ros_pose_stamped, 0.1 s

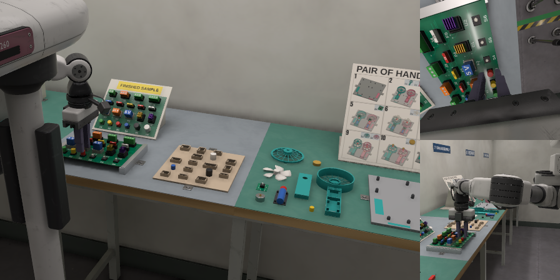R 625 45 854, 0 0 -100, -100 4 0, 22. Camera -449 -550 1427, 89 19 -41, 23 -97 5
pose: {position: {x: 0.6254, y: 0.0454, z: 0.8543}, orientation: {x: -0.691, y: 0.723, z: 0.002, w: 0.000}}
gripper: {position: 0.0216}

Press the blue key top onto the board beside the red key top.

pose: {position: {x: 0.6283, y: 0.0217, z: 0.8668}, orientation: {x: -0.691, y: 0.723, z: 0.003, w: -0.001}}
